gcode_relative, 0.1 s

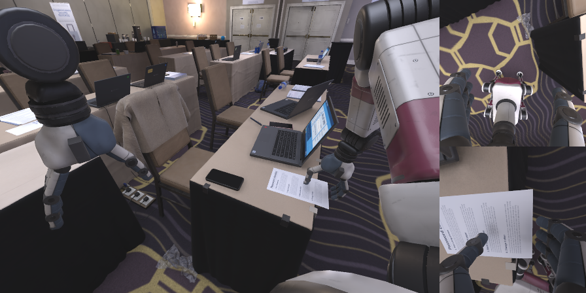R 367 -638 27, 14 7 -99, -87 -46 -16, 80, tips 0 -51 145, 23 46 147, 0 46 147, -23 46 147. L 531 -22 269, 0 0 -100, 0 -100 0, 126, tips 0 76 145, 23 -74 147, 0 -74 147, -23 -74 147. Camera 218 -53 521, 67 -50 -55, -60 -80 0

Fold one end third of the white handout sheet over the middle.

T1 G91 G1 X-1.0 Y-0.8 Z-2.9 A1.1 B-2.3 C-0.1 S69.8
T1 M100 (thumb) 0.0 4.1 0.0
T1 M100 (index) 0.0 -1.3 0.0
T1 M100 (middle) 0.0 -1.3 0.0
T1 M100 (ring) 0.0 -1.3 0.0
T2 G91 G1 X0.0 Y-0.1 Z0.0
